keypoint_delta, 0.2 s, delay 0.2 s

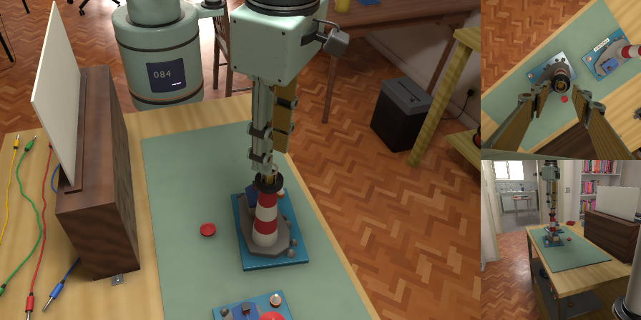R 49 408 448, 0 100 0, -51 0 -86, 51. Camera 696, 0 69 72, 100 0 0

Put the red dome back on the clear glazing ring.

R501530500
